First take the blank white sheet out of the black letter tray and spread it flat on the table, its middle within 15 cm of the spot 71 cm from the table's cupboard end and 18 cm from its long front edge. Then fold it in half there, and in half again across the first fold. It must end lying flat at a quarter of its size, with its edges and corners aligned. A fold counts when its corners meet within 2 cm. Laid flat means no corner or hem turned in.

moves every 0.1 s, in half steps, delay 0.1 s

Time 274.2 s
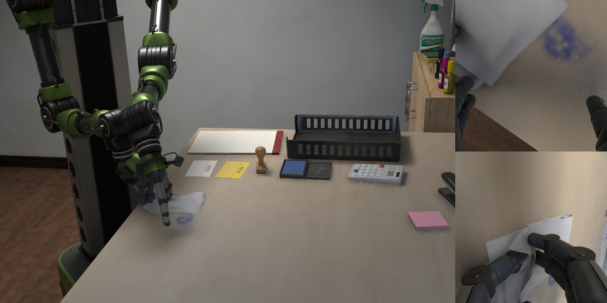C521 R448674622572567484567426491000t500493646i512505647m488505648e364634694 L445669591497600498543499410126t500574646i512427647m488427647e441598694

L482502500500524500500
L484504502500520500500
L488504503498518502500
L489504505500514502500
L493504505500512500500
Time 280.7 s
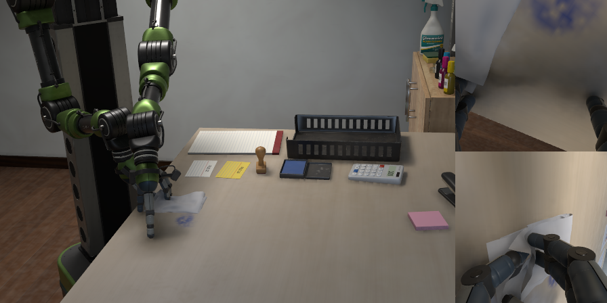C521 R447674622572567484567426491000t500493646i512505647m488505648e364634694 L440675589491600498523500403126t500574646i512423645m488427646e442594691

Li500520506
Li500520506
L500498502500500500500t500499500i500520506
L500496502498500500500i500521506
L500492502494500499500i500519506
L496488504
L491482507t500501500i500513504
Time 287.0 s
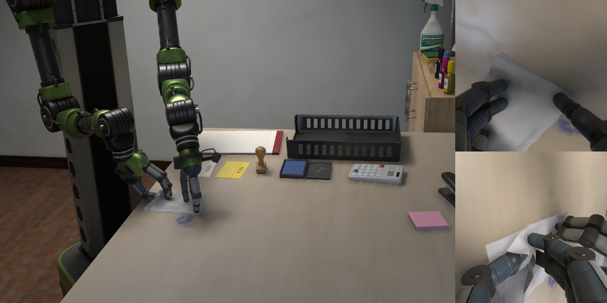C521 R448674622572567484567426491000t500493646i512505647m488505648e364634694 L468674609499600500528500404052t500534646i512465646m488466647e451616712

hold
Li500502501
L499522506t500503501
hold
Lt500504500
hold
Li500503500
R502502502t500512494i500492496m500489494 Lt500504501i500503501
R502496500t500501497i500502498m500500497 Lt500504501
R504492500t500489500i500512500m500512499 Lm500500501
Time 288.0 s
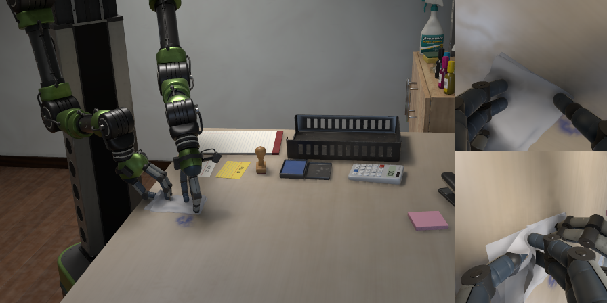C521 R448674622572567484567426491000t500493646i512505646m488505648e364634694 L468674609499600501528501404052t500534645i512465646m488466646e451616711

R504490500t500485500i500516500m500515499
R504488498t500486501i500515501m500515500 Lt500505501
R504490498t500489501i500508501m500508500
R504492498t500490501
R502494498t500492501
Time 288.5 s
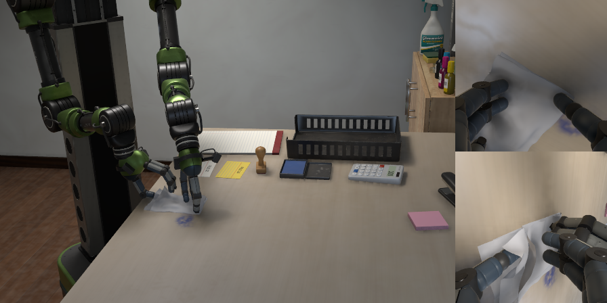C521 R448672622572568484567426491024t500480645i512521647m488521646e364634694 L468674609499600501528501404052t500535645i512466647m488466647e451616711

R502494498
Rt500495501
hold
Rt500497501
Rt500498501
R500500500t500499501 Li500503500
hold
Rt500500501 Lt500505501
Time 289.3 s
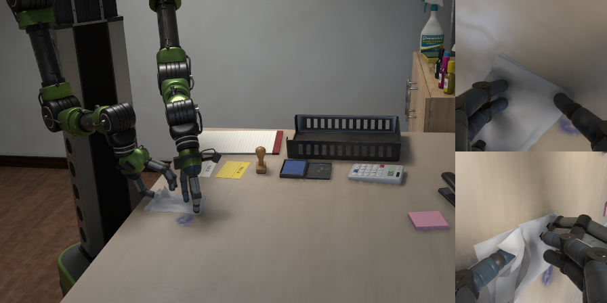C521 R449671622572568484567426490029t500476646i512522647m488521646e365634693 L468674609499600501528501404052t500535645i512466646m488466647e451616711

hold
hold
Rt500501500
Lt500506502
hold
R502502498 Lm500499500
Rt500501499 Lt500506501
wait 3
R497500492 Lt500507501
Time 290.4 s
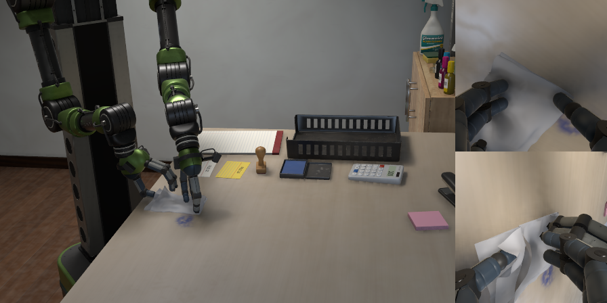C521 R449671621572568484567426491027t500478645i512522647m488521646e365634693 L468674609500600500528500404052t500534646i512466646m488466646e451616712

R496500483 Li500503501m500499501
R495500477
R495502477
R495500477
R495500477 Lt500506500
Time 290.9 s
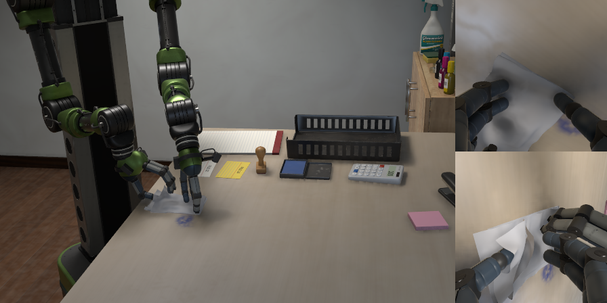C521 R448671618572568484567426490027t500478645i512522647m488521646e366633691 L468674609500600500528500404052t500536646i512467647m488467647e451616711

R495500475 Lm500497501
R495500475
R495500477
R496500477t500500501 Li500501501m500496501
R496500477
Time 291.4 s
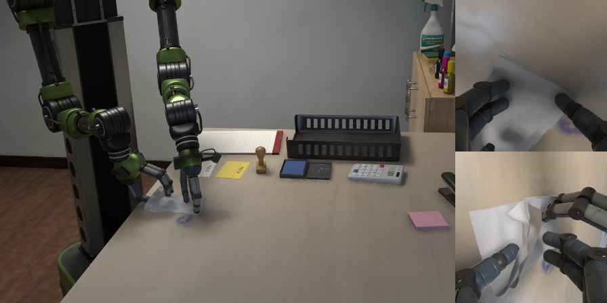C521 R447671613572568484567426490027t500478645i512522647m488521646e367633688 L468674609500600500529500404052t500536645i512467647m488467647e451616711

R496500477 Lt500504501
R496500483 Li500500501m500495501
hold
hold
Lm500495501
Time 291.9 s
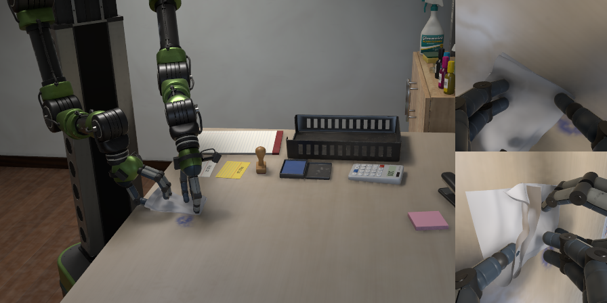C521 R446671609572568484567426490027t500478646i512522647m488521646e368632686 L468674609500600500529500404052t500536646i512467647m488467647e451616711

Rt500500499
Li500499500
Lt500504500m500494500
hold
R496500502 Lm500494501
R487500505 Lt500504501
R475500505 Li500500501
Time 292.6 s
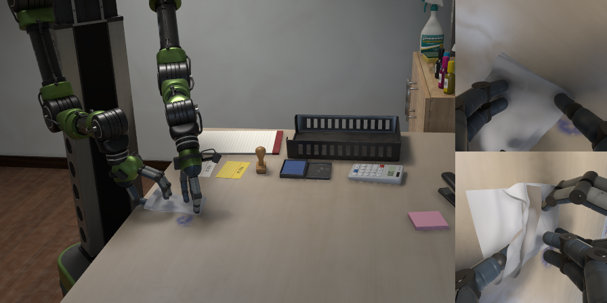C521 R446671609572568484567426490026t500478645i512522647m488521646e368632686 L468674609500600500528500404052t500535645i512466646m488466646e451616711

R467500506
R463500506
R463498506 Li500500502
R465498508 Lm500495502
R467498506
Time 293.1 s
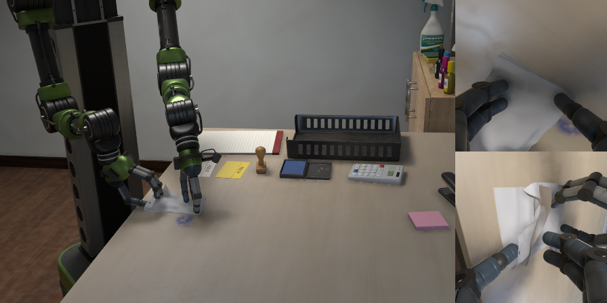C521 R439671610572567484567426491026t500478645i512522647m488521646e364633689 L468674609500600500528500404052t500535645i512466646m488466646e451616711

R469492505500500502500
R473482503501500506500 Lt500503501i500499501
R482478502501500508500 L499524506500500500500m500494501
hold
hold
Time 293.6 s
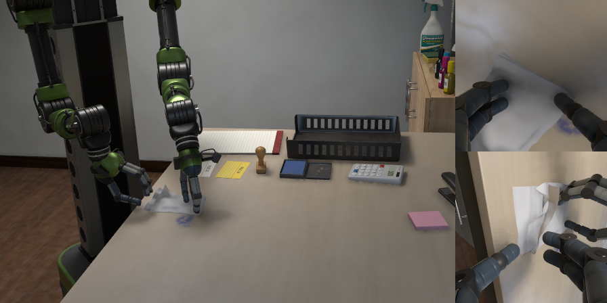C521 R433668612570569484569428490026t500478645i512522647m488521646e362634691 L468674609500600500528500404052t500535645i512466647m488466647e451616711

hold
R500500500
Lt500504501
R500498500t500503500i500495499m500496500
R502494500502498504500t500504500
R504488498501496508500t500504500i500495500m500496500
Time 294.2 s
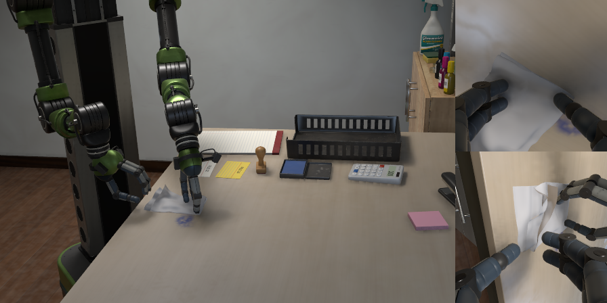C521 R432667612569570484570429490023t500479645i512519647m488519646e362634690 L468674609500600500529500404052t500535646i512466647m488466647e451616711

R506486497503494512500t500504500i500496500m500496500
R511484493502492514500t500504500i500496500m500496500
R523484491504492517500t500504500i500495500m500496500
R536486488504490519500t500504500i500495500m500495500
R548492485504490521500t500504500i500495500m500495500
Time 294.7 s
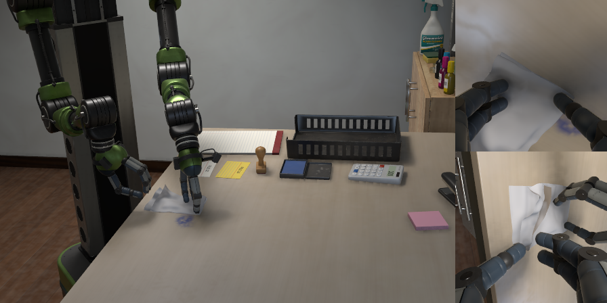C521 R435664610563577489577436492011t500486645i512513646m488514646e366632686 L468674609500600500529500404052t500535646i512466647m488466647e451616711

R554496484502490520500t500504500i500495500m500495500
R560502483502490522500t500504500i500495500m500495500
R564506483502490520500t500504500i500495500m500495500 Lt500505501
R560510485502492516500t500504500m500495500 Lm500495501
R552512488t500501500i500499500m500499500
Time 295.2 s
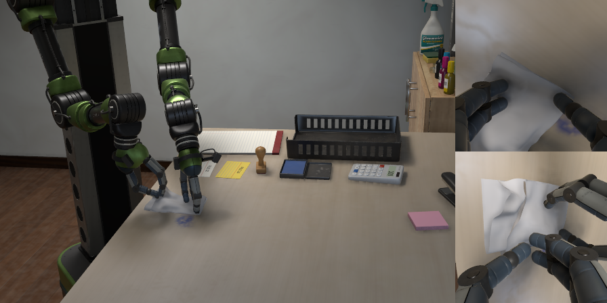C521 R447665607551586495586449498000t500492645i512506647m488506647e378625676 L468674609500600500529500404052t500535646i512466647m488466647e451616711

R541514491t500505498i500496498m500496498 L499524508
R531518491t500509496i500492497m500493497
R521522492t500512495i500490496m500491496
R515526492t500508496i500493497m500494497
R507526491t500501500i500499500m500499500
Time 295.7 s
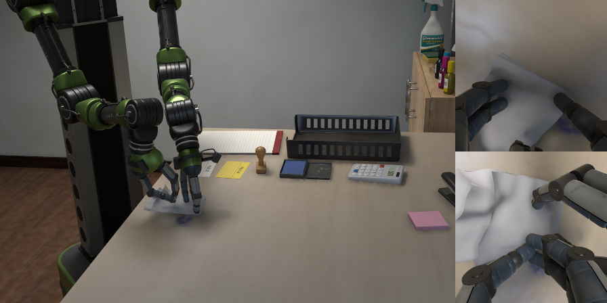C521 R454668605549587496587451498000t500496644i512502646m488503645e385621671 L468674609500600500529500404052t500535646i512466647m488466647e451616711

R501524488t500500501 Li500500501
R497522488t500501500m500499500
R497518488t500503499i500496499m500497499
R499516492t500508496i500492497m500493497
R499514494t500511494i500490495m500491496 Lt500505500
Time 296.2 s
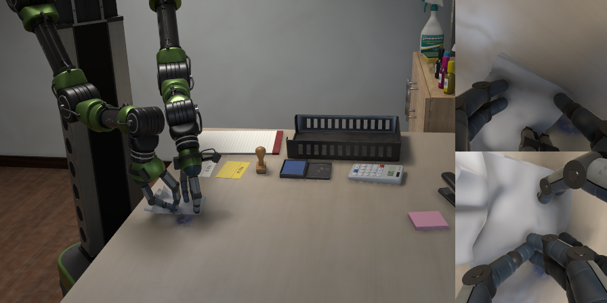C521 R454673603549587496587451498000t500495645i512503647m488503646e386619670 L468674609500600500529500404052t500535646i512466647m488466647e451616711

R500514496m500491496
R500512498
R500510498 Lm500495501
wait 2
R500510500
R500514500
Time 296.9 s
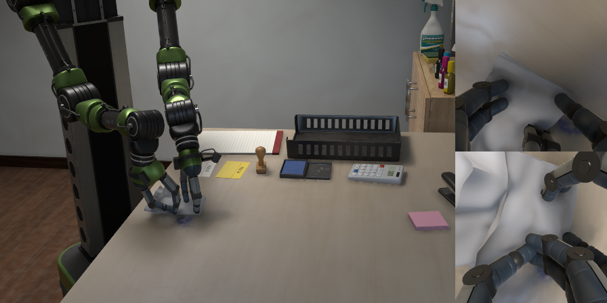C521 R454675602549587496587451498000t500497643i512502646m488502646e386619669 L468674609500600500529500404052t500536645i512466647m488466646e451616711

R500516500 Lt500504501
R500518500
R500518500 Lm500494501
R500516500 Lt500503501
R500508500 Li500498501
R500496500
R500486500
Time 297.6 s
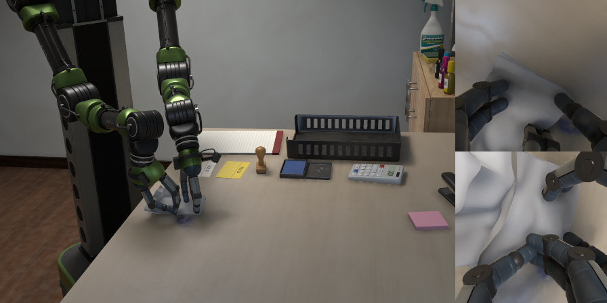C521 R454675602549587496587451498000t500498643i512503646m488503646e386619669 L468674609500600500528500404052t500535646i512466647m488466646e451616711

R500476500500498502500 Lm500494501
R500476496500486500500
R501484492500470500500
R501494488500460500500 Lm500495501
R503500488500456502500
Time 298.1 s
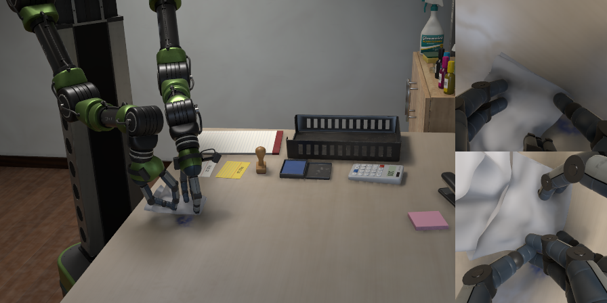C521 R454671601549587501587451507000t500497643i512502646m488502646e386618668 L468674609500600500528500404052t500535646i512465646m488465646e451616711

R503500490498456502500i500492496
R505500491498456502500
R505500492498456502500 Li500500501
R505500492500456502500t500504499i500496499m500496499
R505500492500456502500t500499501i500500501m500499500 Lt500505500m500496501
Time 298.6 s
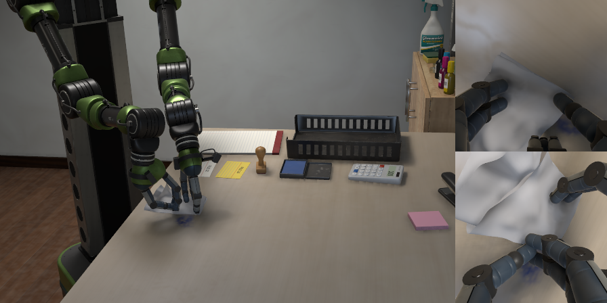C521 R455671599545588516580452536000t500497643i512502646m488502646e389615664 L468674609500600500528500404052t500535646i512465646m488465646e451616711

R505500492500456500500i500501500m500500499
R507500495500456500500t500499500m500501500
R506500497498456500500 Li500500501
R506500497498456502500t500501499i500499499m500499499
R508500497498456502500m500498499 Lt500504501
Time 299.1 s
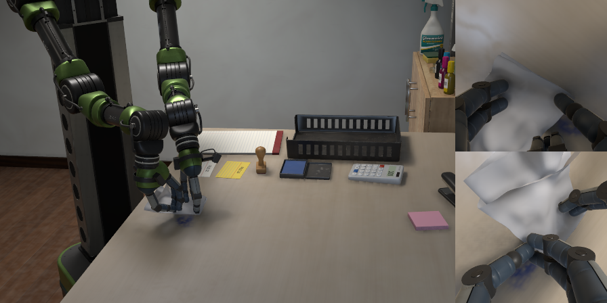C521 R456671599537588530564452560000t500495644i512504646m488504646e392610659 L468674609500600500529501404052t500535645i512466646m488466646e451616711

R508498497498456502500
R508500499498456500500
R508500501498456500500
R508500501500458500500 Lm500495502
R508500501500458500500
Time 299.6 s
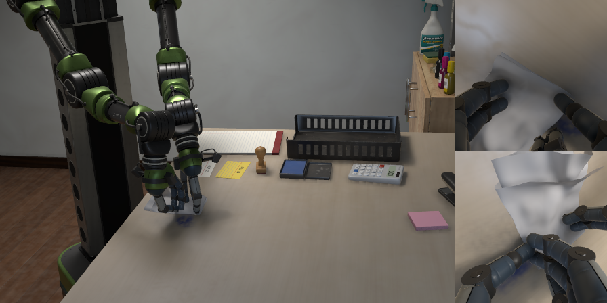C521 R457671598525589539541454578000t500495644i512504646m488503646e395605656 L468674609500600500529500404052t500535645i512466646m488466646e451616711

R508502503498460500500 Lt500504501
R508508503498470500500i500498500
R508514505
R506520505
R504522504 Lt500504501
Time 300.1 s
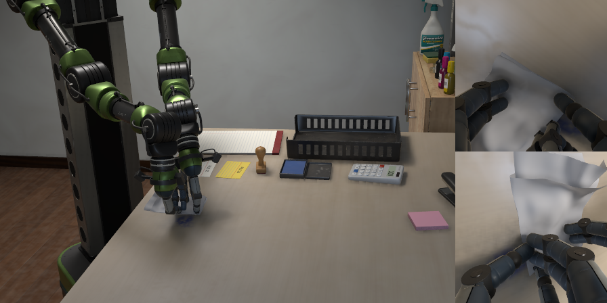C521 R459673599516589543523454586000t500495644i512503646m488503646e398600654 L468674609500600500528500404052t500535645i512466647m488466647e451616711

R502522502t500503499i500496499m500497499 Lm500495501
R500522504t500508497i500492497m500493497
R500520504t500510496i500490496m500490496 Lt500504501
Ri500490495 Li500499501
hold
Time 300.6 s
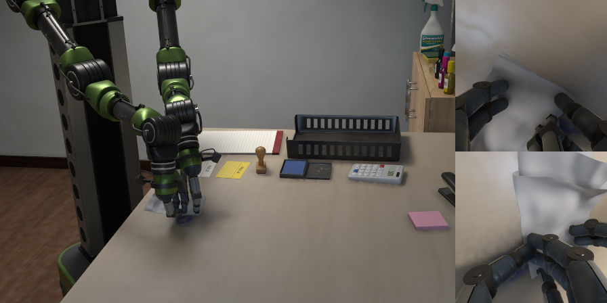C521 R459675599516589543523454586000t500498643i512503647m488504646e399599653 L468674609500600500529500404052t500536646i512467647m488467647e451616711

Lt500503501
hold
Lm500494501
hold
Li500498501
L502500502
L501494506t500503500m500494501
L502474514
R501516508 L503442525t500501500
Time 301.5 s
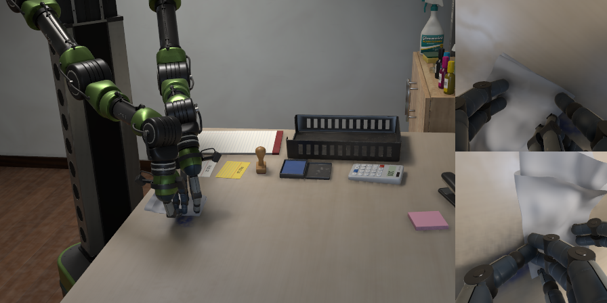C521 R459675599516589544522454586000t500499643i512505646m488504647e399598653 L468674609500600500529500404055t500537646i512466647m488463647e451616711

L505432527t500496499i500503499m500502499
L504450519t500491498i500507498m500508498
Lt500486497i500511498m500512498
Lt500499500i500501500m500501500
Lt500506501i500495501m500498501
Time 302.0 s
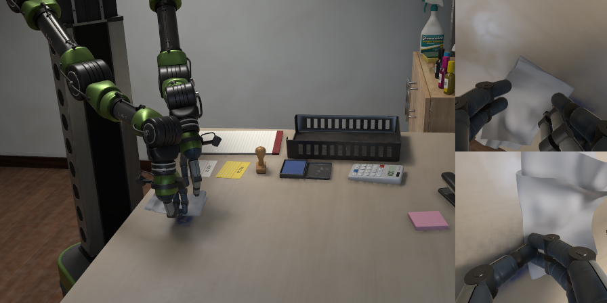C521 R459675599516589544523454586000t500499643i512505646m488504647e399599653 L468664613500600500528500404043t500530644i512471646m488468646e451619715

hold
hold
Lt500501500
L500502498
hold
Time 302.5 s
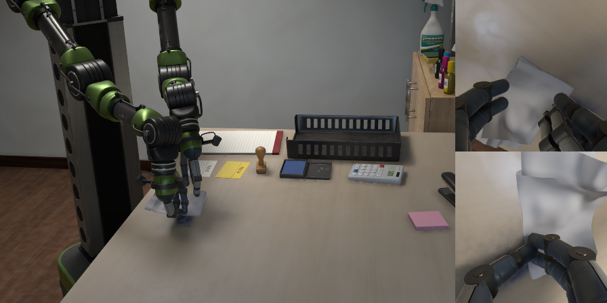C521 R459675599516589544523454586000t500499643i512505646m488504647e399599653 L468664613500600500528501404052t500535645i512467647m488466647e451619715

hold
hold
L504492502498492504500t500504500i500495500m500496500
L506484505495482506500t500512500i500487500m500487500
L505478509493474509500t500520501i500480500m500480500
L503478508491472509500t500520500i500480499m500480499
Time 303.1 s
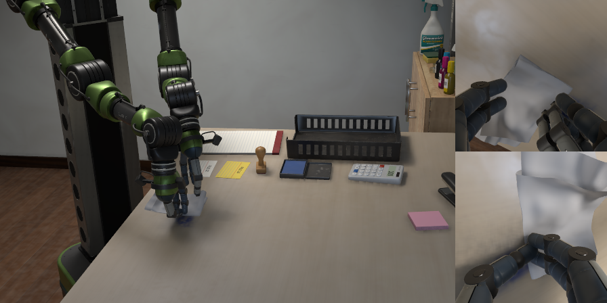C521 R459675599516589544523454586000t500499643i512505646m488504647e399599653 L469663613498600499532500405061t500539645i512462647m488462647e451619715

L503480508491470511500i500487499m500487499
L501482510491470511500
L499486512491468511500
L496490514489466511500i500499500
L492492515489464513500
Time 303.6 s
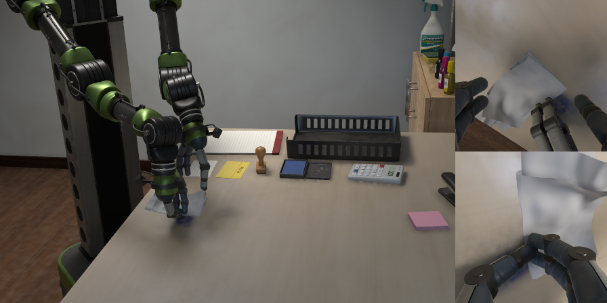C521 R459675599516589544523454586000t500499643i512505646m488504647e399599653 L469659615491599491552497415099t500559645i512443646m488442646e451621719

L490494521486464515500
L487494523486462517500
L485498526486462517500
L485498524486462515500
L483500524487464513500
